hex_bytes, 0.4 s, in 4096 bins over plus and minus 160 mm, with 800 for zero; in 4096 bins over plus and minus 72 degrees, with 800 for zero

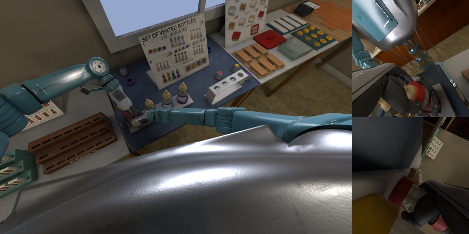R -250 584 290, -73 28 63, -65 0 -76, 14, tips 16 29 122, 21 63 123, 5 53 123. L -221 517 262, 1 100 0, -75 0 66, 46, tips 13 -13 124, 22 -74 126, 3 -73 125. Base. Camera 645, 0 91 42, 100 0 0

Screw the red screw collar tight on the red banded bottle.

800800800800800800FFF80080080080080080080080080080880D8057FC803990AD981080B8098008008008108047F8800800800
